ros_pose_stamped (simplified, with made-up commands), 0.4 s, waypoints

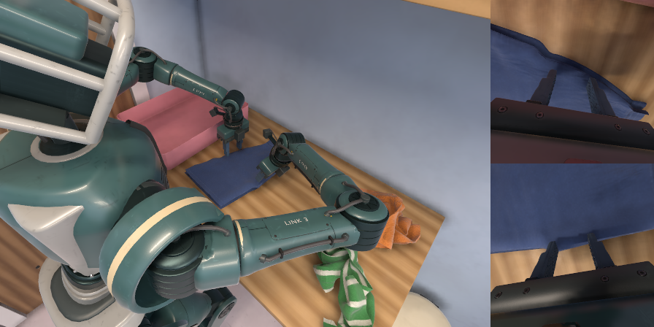R 475 -57 807, 2 39 -92, 100 -7 0, 49. L 489 114 800, 0 3 -100, 100 -7 0, 50. Base. Camera -5 -410 1475, 51 47 -72, 69 -72 2
right_pose: {position: {x: 0.4746, y: -0.0568, z: 0.8072}, orientation: {x: -0.716, y: -0.670, z: -0.144, w: 0.136}}
right_gripper: {position: 0.0492}
left_pose: {position: {x: 0.4886, y: 0.1143, z: 0.8002}, orientation: {x: -0.731, y: -0.683, z: -0.012, w: 0.012}}
left_gripper: {position: 0.0501}
base: {forward: 0.0000, left: 0.0000, turn_left: 0.000}

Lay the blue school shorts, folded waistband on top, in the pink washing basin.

right_pose: {position: {x: 0.4757, y: -0.0482, z: 0.7858}, orientation: {x: -0.716, y: -0.671, z: -0.143, w: 0.130}}
left_pose: {position: {x: 0.4890, y: 0.1114, z: 0.7774}, orientation: {x: -0.731, y: -0.683, z: 0.000, w: 0.005}}
